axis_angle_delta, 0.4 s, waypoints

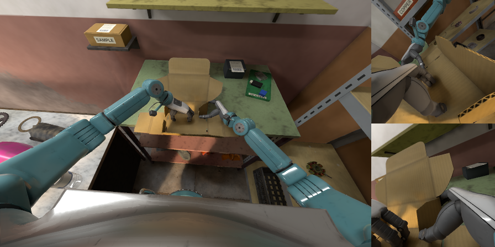R 556 -54 836, 16 87 -46, 99 -13 9, 69, tips 14 5 124, 21 89 125, 4 89 125. L 501 51 817, 1 0 -100, -9 100 0, 58, tips 16 -11 124, 21 -84 125, 4 -84 125. Base. Head 4 57. Camera 139 4 1339, 54 4 -84, 7 -100 0

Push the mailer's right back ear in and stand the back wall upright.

right position: -3.0 -0.4 -0.6; rotation: -0.72 -0.69 -0.10 10.9; gripper: 6.9; thumb: 0.0 0.0 0.0; index: 0.0 0.0 0.0; middle: 0.0 0.1 0.0
left position: -0.3 0.5 -1.8; rotation: 0.40 0.77 -0.49 0.7; gripper: 6.4; thumb: -0.6 0.5 0.0; index: 0.0 -0.2 0.0; middle: 0.1 -0.1 0.1
base: 0.0 0.0 0.0
head: -0.2 0.0
